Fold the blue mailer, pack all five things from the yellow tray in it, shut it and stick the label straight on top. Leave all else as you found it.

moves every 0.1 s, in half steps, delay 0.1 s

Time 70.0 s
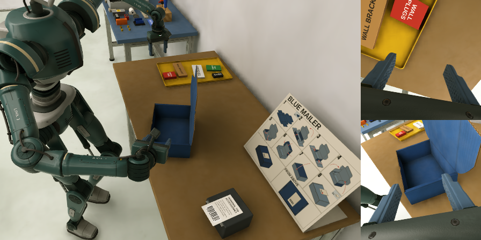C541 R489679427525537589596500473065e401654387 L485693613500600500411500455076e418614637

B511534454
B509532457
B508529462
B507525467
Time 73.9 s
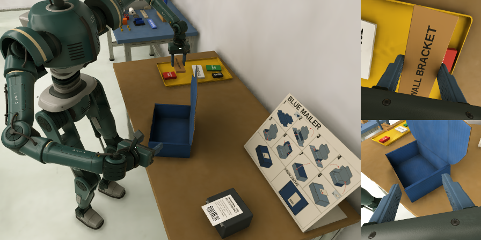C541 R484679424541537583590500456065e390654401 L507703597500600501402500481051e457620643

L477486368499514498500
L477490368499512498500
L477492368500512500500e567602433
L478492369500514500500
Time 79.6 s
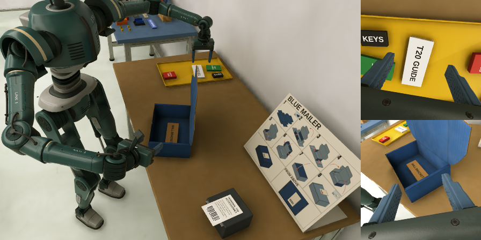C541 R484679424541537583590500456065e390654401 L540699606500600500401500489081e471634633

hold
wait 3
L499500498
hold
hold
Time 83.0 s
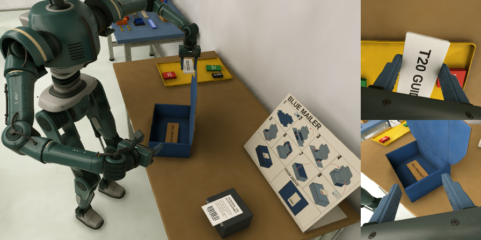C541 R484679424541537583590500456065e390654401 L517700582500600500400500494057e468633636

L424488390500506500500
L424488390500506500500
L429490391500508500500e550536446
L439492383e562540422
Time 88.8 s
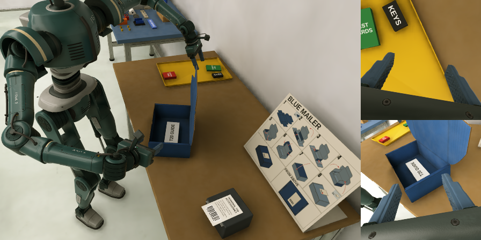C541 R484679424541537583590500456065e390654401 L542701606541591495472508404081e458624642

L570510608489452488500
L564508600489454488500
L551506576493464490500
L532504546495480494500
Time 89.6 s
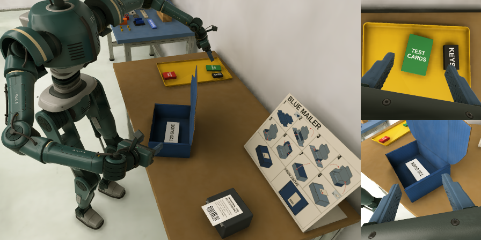C541 R484679424541537583590500456065e390654401 L557703629549587504507500400081e461628640

L490544503500502500500
L485584506500504500500
L496592505500504500500
L515568504
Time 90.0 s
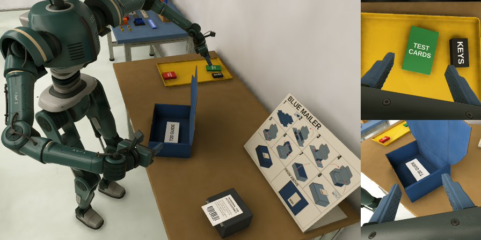C541 R484679424541537583590500456065e390654401 L555716630550587503505500400081e463633639

L523548501500502500500e525530477
L518536501e520524480
L513516501
hold
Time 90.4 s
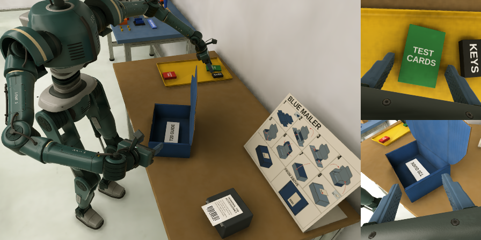C541 R484679424541537583590500456065e390654401 L559723631550587502504500400081e467638635

L500508500500500500500
L499508498500500500469
hold
hold
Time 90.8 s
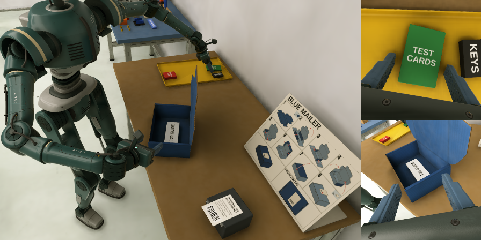C541 R484679424541537583590500456065e390654401 L559723631550586503504500400069e467638635

hold
hold
hold
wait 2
L480466470498502501490
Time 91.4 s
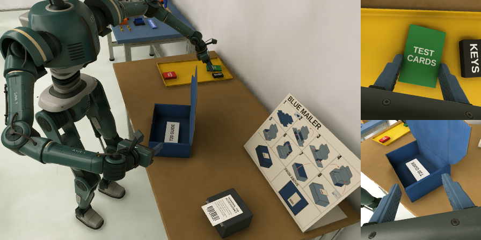C541 R484679424541537583590500456065e390654401 L559723631550586503504501400056e467638635

L459426441498506501500
L450400425500526500500
L443408416500548500500
L438434406500560500500
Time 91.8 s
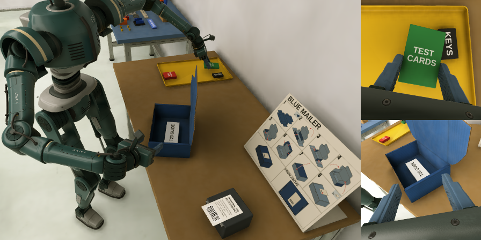C541 R484679424541537583590500456065e390654401 L551708618550587496492501400056e459626642

L431460397498564501500
L427478387498564501500
L426486386497564500500
L424490387499564498500
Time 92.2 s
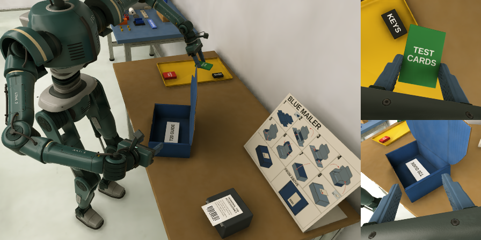C541 R484679424541537583590500456065e390654401 L537701597543587475450500414056e454621644

L424490387499564498500
L424490387500564500500
L427490387498564501500
L426492386498564501500
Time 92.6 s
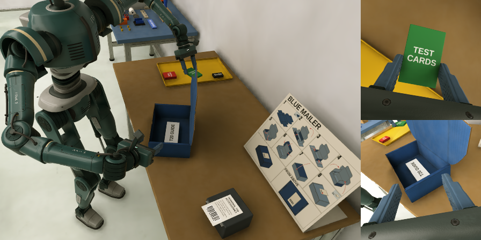C541 R484679424541537583590500456065e390654401 L521700573528587459416501445056e457623643

L428492389500562500500
L426492390500562500500
L425492389498560501500
L427494387498544501500e556552454
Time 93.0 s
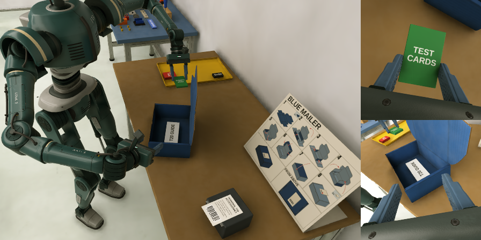C541 R484679424541537583590500456065e390654401 L506698550506587451401500488056e465633637

L436492386499526498500
L447494380499512498500
L460496375500504500500
L478498369
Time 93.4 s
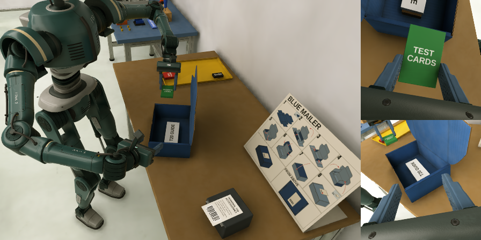C541 R484679424541537583590500456065e390654401 L494697525498587450400500505056e478646622

L499496367
L522498372
L540502379
L548532403
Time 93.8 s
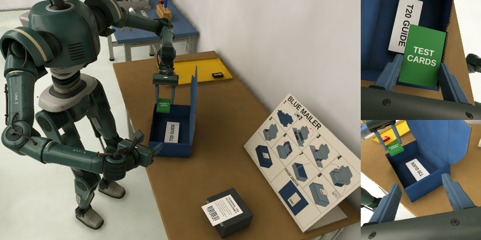C541 R484679424541537583590500456065e390654401 L495697498497587450400500505056e489655596

L544564425
L529580461
L512576486
L504560502
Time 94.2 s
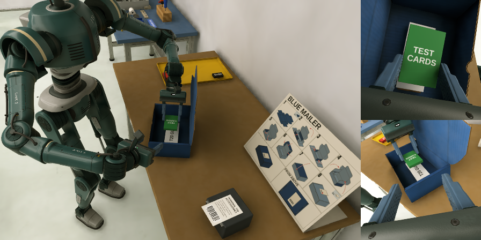C541 R484679424541537583590500456065e390654401 L502709484497587450400500505056e489661585

L502544503
L501524502
hold
hold
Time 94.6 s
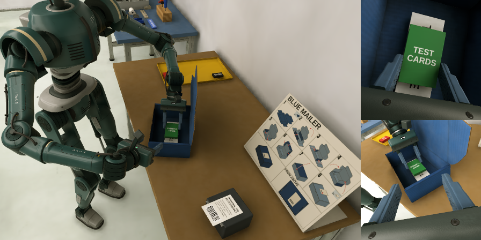C541 R484679424541537583590500456065e390654401 L503717485498587450400500505056e488664585

hold
L500500500500500500513
hold
hold
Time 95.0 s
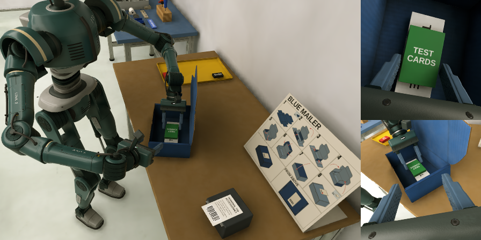C541 R484679424541537583590500456065e390654401 L502717485498587450400500505069e488664585

hold
L498470501e510482503
L500418503
L490390520
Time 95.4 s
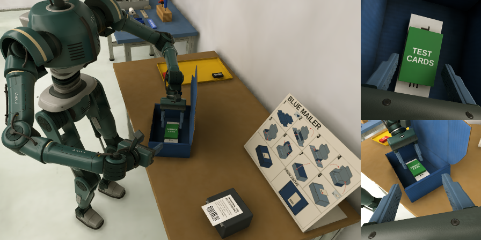C541 R484679424541537583590500456065e390654401 L502710485498586450400500505069e490660586

L468402548
L455438580500500500509
L452472607
L463496624502494503500
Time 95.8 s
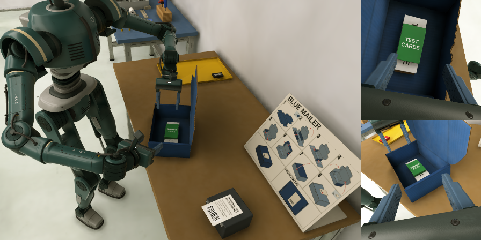C541 R484679424541537583590500456065e390654401 L495695500499586449400501504078e488653602

L481504629505482506500
L501504626508464511500
L516504620512446516500
L527506614514434519500
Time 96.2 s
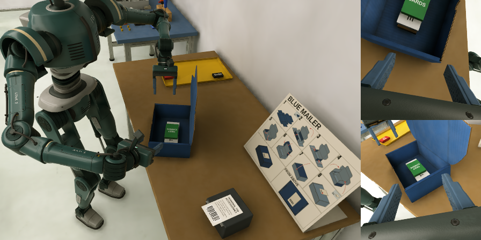C541 R484679424541537583590500456065e390654401 L494695525504589454402495481078e477644624

L534508617514430519500
L532510618516432518500
L526510620516432518500
L517510621516432518500
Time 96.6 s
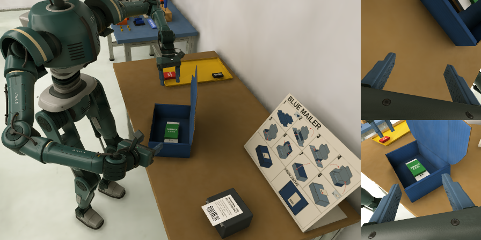C541 R484679424541537583590500456065e390654401 L500697550512594468425487435078e466633637

L507510621516432518500
L496510620516432518500
L487510617514432519500
L488510616514432519500
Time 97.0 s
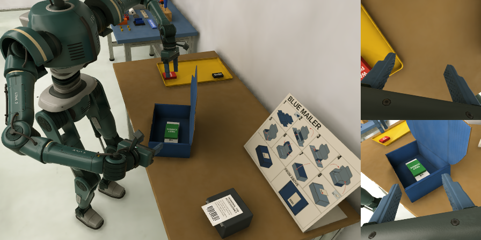C541 R484679424541537583590500456065e390654401 L499699575511598483467488406078e455621644

L498510616516432518500e457464516
L506510612515434517500
L512508608515436517500
L509508586512450513500
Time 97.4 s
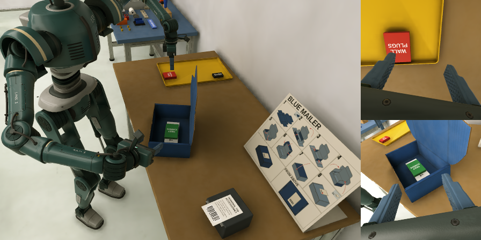C541 R484679424541537583590500456065e390654401 L500700599503600497516496401078e447614646

L507504550508472507500
L503502520502488503500
L501500504
hold
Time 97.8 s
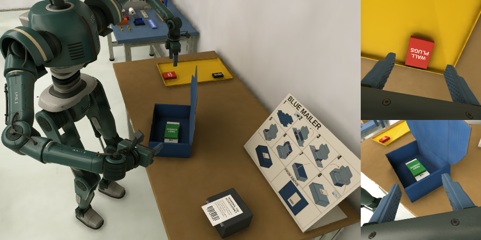C541 R484679424541537583590500456065e390654401 L501701605500600500530500404078e447613646

hold
L486544495
L474586492500502500500
L475596493
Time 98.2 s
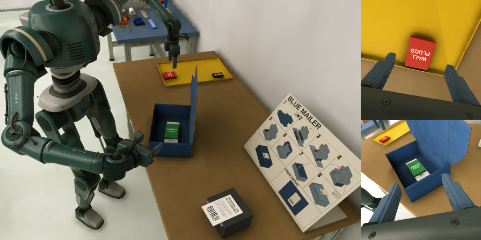C541 R484679424541537583590500456065e390654401 L498710605500600500529500404078e449615645

L488578497
L496558498
L497544500
L500526500
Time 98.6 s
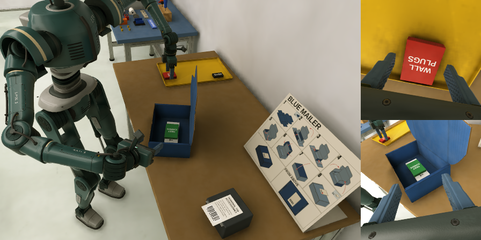C541 R484679424541537583590500456065e390654401 L496723604500600500528500404078e454621644

L500512500
hold
hold
hold
L500504500500502500470
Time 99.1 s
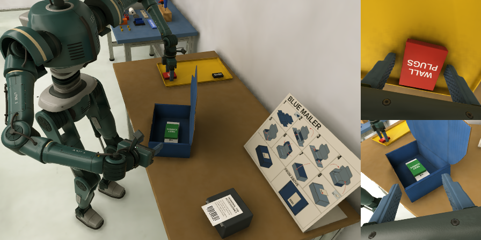C541 R484679424541537583590500456065e390654401 L496724604500600500529500404078e455621644

hold
hold
hold
hold
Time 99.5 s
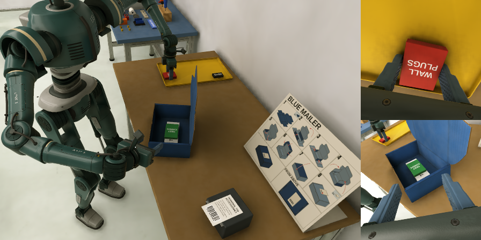C541 R484679424541537583590500456065e390654401 L496724604500600501528500404054e455621644

hold
hold
hold
L499458476498506501490
L499412451500518500500
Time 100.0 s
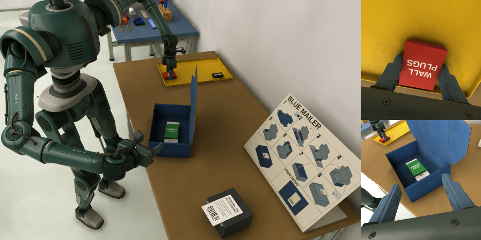C541 R484679424541537583590500456065e390654401 L496722603500600500526500404054e454621644

L498396437500540500500
L496412431500560500500
L497436418500572500500
L496458406500574500500
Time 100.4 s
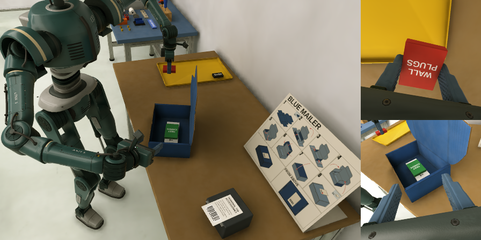C541 R484679424541537583590500456065e390654401 L496704588500600500489500401054e454620644

L494476398500574500500
L494486395500574500500
L494490395500572500500
L495490392498572501500e573566434
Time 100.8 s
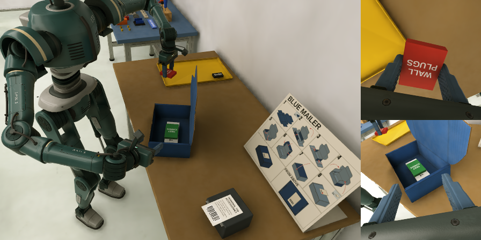C541 R484679424541537583590500456065e390654401 L494700566500600501440501420054e468635635

L495490392497572500500
L494492395499570498500
L493492396500572500500
L496492396500570500500
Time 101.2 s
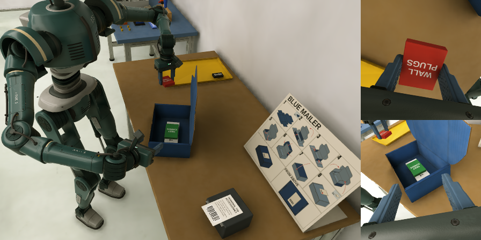C541 R484679424541537583590500456065e390654401 L493698544500600500408500461054e482646618

L494492395499570498500
L494494390499566498500
L496496384500542500500
L496498374500518500500
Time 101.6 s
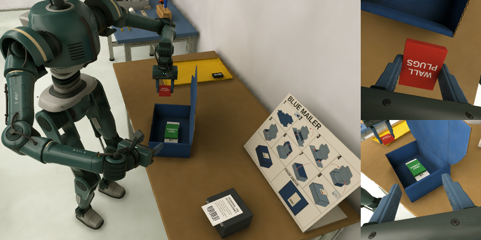C541 R484679424541538583590500456065e390654401 L492697521500600500400500503054e491652595

L505498369
L517498368
L538502373
L549514384
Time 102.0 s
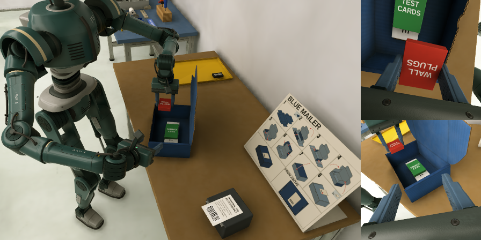C541 R484679424541537583590500456065e390654401 L496697494499600501400499505054e494652567

L543548416
L529578451
L516580481
L506560495
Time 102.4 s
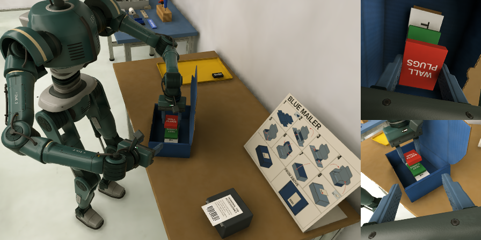C541 R484679424541537583590500456065e390654401 L502710481500600501400500505054e491655555

L503540500
L501526502
L501514502
hold
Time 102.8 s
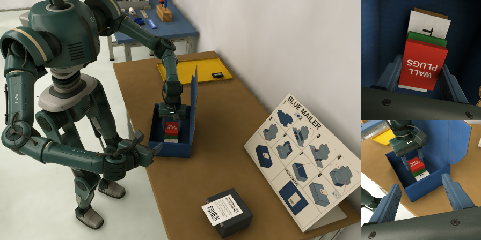C541 R484679424541537583590500456065e390654401 L502716481500600500400500505054e490657555

hold
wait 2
L500500500500500500513
hold
hold
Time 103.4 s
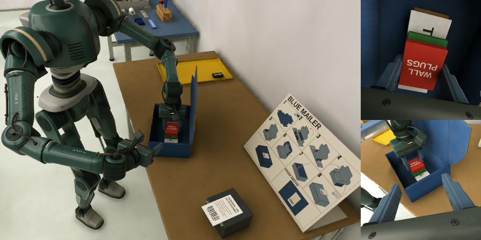C541 R484679424541537583590500456065e390654401 L502716482500600500400500505059e490657555

hold
L500490500
L500446503
L497400510
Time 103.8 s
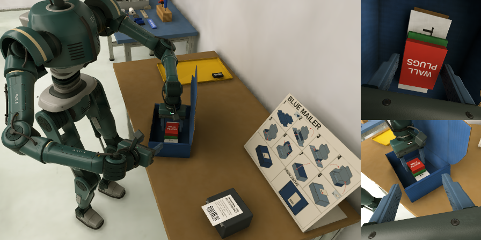C541 R484679424541537583590500456065e390654401 L502714482500600500400500505067e491656556

L478396538
L460424574
L454462606
L456488622501500502486
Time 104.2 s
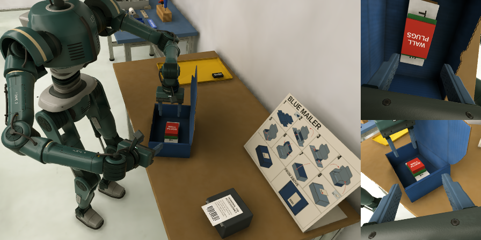C541 R484679424541537583590500456065e390654401 L496695495501600499400501505067e495651569

L472502630
L490504634501496502500
L511506633498480497500
L531506629492460493500
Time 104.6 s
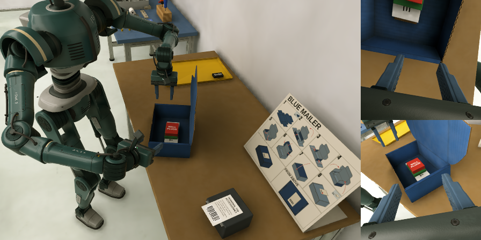C541 R484679424541537583590500456065e390654401 L493695518501600499400501503053e491650597

L552510621489444488500
L570510612488438484500
L580512605488436484500
L585510601488436484500
